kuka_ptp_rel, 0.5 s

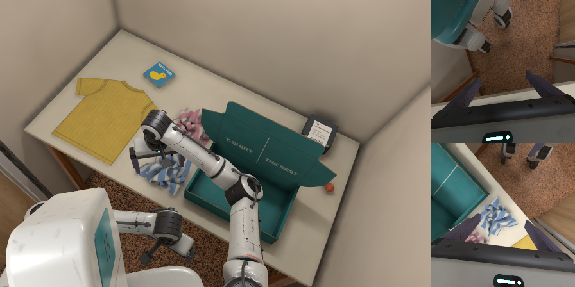R joints 64 21 -52 88 62 -115 53, 501 -126 174, 0 0 -100, 0 100 0, 128. L joints 68 -10 -86 101 70 -101 66, 255 -120 113, 0 0 -100, 67 74 0, 128. Torso joints 406. Base. Camera 50 -102 1179, 44 -19 -88, -21 -97 11

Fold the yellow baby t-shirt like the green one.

R: PTP_REL {A1 0.15, A2 -0.35, A3 -0.14, A4 -0.45, A5 -0.12, A6 0.07, A7 -0.04}
L: PTP_REL {A1 0.00, A2 0.24, A3 0.05, A4 0.28, A5 0.05, A6 -0.01, A7 0.02}
SET_base({forward 14.4, left 1.0, turn_left 8.18})
